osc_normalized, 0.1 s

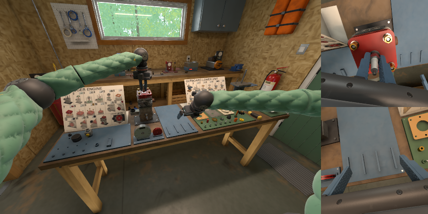R 647 -337 126, 57 0 -82, -1 -100 0, 106. L 860 -98 252, 0 0 -100, -44 -90 0, 20. Base. Camera 149 -28 519, 83 -22 -50, -26 -97 0

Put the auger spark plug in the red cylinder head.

[0.000, 0.000, 0.000, 0.000, 0.000, 0.000, -0.92, 0.000, 0.000, -0.003, 0.000, 0.000, 0.005, 0.44, 0.000, 0.000, 0.000]
